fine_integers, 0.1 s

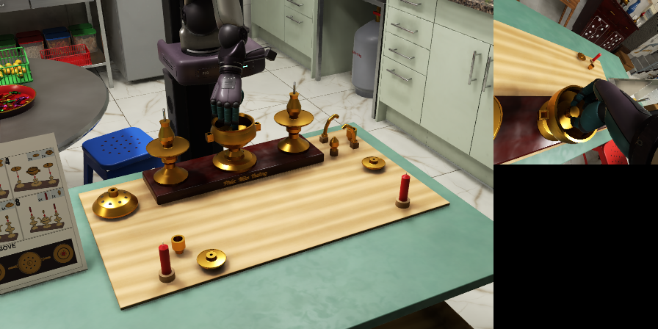R 422 -46 141, 0 0 -100, 86 -52 0, 11, tips 6 27 124, 19 61 126, 6 45 69, -10 41 62, -21 40 56. Base. Camera 1680 -518 809, -80 32 -50, 39 92 -3
42216,-4553,14134,-27334,-15445,-30,1051,583,2716,12426,1931,6055,12556,629,4478,6939,-1014,4123,6167,-2143,4048,5574,0,0,0

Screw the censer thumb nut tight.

42106,-4848,14173,-27410,-15340,-14,0,1583,4116,12126,1731,4855,12156,633,4478,6862,-1014,4123,6267,-2106,4052,5583,-1,-1,0
